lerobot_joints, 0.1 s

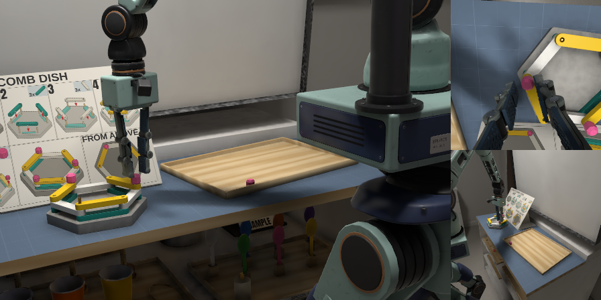R joints -42 45 0 99 0 35 25, 415 338 94, 1 0 -100, -28 96 0, 27. Torso joints 371. Base. Camera -672 683 416, 86 -43 -26, -46 -89 -4
{"j1.pos": -41.6, "j2.pos": 44.6, "j3.pos": -0.4, "j4.pos": 99.5, "j5.pos": 0.3, "j6.pos": 35.5, "j7.pos": 24.8, "grip.pos": 19, "t1.pos": 371.0, "forward.pos": 0.0, "left.pos": 0.0, "turn_left.pos": 0.0}

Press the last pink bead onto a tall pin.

{"j1.pos": -39.6, "j2.pos": 40.3, "j3.pos": -0.5, "j4.pos": 103.5, "j5.pos": 0.2, "j6.pos": 36.3, "j7.pos": 23.3, "grip.pos": 19, "t1.pos": 371.0, "forward.pos": 0.0, "left.pos": 0.0, "turn_left.pos": 0.0}
